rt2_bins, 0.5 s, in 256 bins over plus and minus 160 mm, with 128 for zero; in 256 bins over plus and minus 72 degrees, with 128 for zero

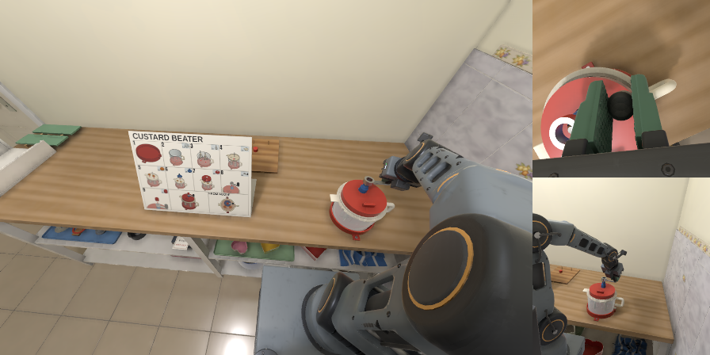R 411 -184 203, 51 -18 -84, -33 -95 1, 20. Base. Camera 17 173 627, 65 5 -76, 8 -100 0

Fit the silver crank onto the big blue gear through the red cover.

0 128 128 121 128 128 128 255 128 128 128
